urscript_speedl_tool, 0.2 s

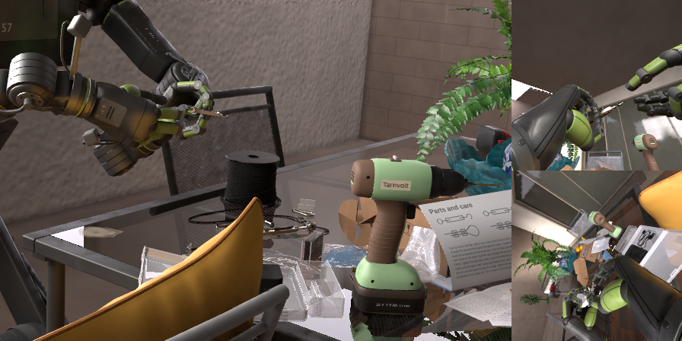R -119 232 1315, 51 8 86, 77 40 -50, 24, tips 15 27 125, 24 66 126, 6 66 125, -10 40 66, -21 39 59. L -54 247 1384, 83 0 -56, -16 96 -24, 0, tips 18 -36 106, 20 -52 108, 6 -45 62, -10 -43 56, -22 -41 51. Camera 481, 2 24 97, 100 -7 0

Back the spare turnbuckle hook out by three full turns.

speedl(in_tool([0.007, 0.000, -0.003, 0.02, -0.59, -1.83]), a=5) # right
rq_move(189) # right
set_thumb([0.000, 0.000, 0.000]) # right
set_index([0.000, 0.000, 0.000]) # right
set_middle([0.000, 0.000, 0.000]) # right
set_ring([0.000, 0.000, 0.000]) # right
set_little([0.000, 0.000, 0.000]) # right
speedl(in_tool([0.000, 0.000, 0.000, 0.00, 0.00, 0.00]), a=5) # left
rq_move(254) # left
set_thumb([0.000, 0.000, 0.000]) # left
set_index([0.000, 0.000, 0.000]) # left
set_middle([0.000, 0.000, 0.000]) # left
set_ring([0.000, 0.000, 0.000]) # left
set_little([0.000, 0.000, 0.000]) # left
